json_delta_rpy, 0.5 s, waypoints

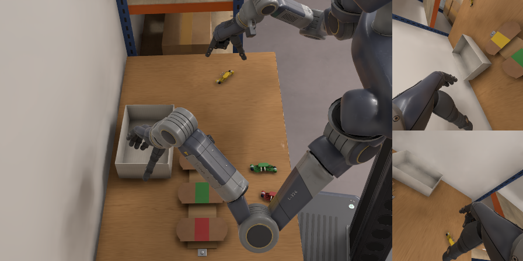R 437 -250 930, 0 0 -100, 100 0 0, 72, tips 15 -12 123, 15 106 124, 6 43 74, -10 40 66, -22 39 60. L 580 225 967, 42 32 -85, -37 91 16, 96, tips 15 12 123, 21 -106 124, 4 -106 125, -13 -107 122, -28 -104 102. Base. Camera 249 951 1993, 16 -63 -76, -98 -19 -5

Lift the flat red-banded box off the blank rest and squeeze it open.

{"right": {"position": {"x": 0.0, "y": 0.1, "z": -0.1}, "rotation": {"roll": 0.0, "pitch": -0.1, "yaw": 0.0}, "grip": 0.74, "thumb": {"thumb_x": -0.2, "thumb_y": 0.3, "thumb_z": 0.1}, "index": {"index_x": 0.3, "index_y": 0.1, "index_z": 0.5}, "middle": {"middle_x": 0.0, "middle_y": 0.0, "middle_z": -0.1}, "ring": {"ring_x": 0.0, "ring_y": -0.2, "ring_z": 0.2}, "little": {"little_x": 0.2, "little_y": 0.0, "little_z": -0.1}}, "left": {"position": {"x": -135.8, "y": 63.3, "z": -132.7}, "rotation": {"roll": -16.1, "pitch": 23.2, "yaw": -12.4}}}
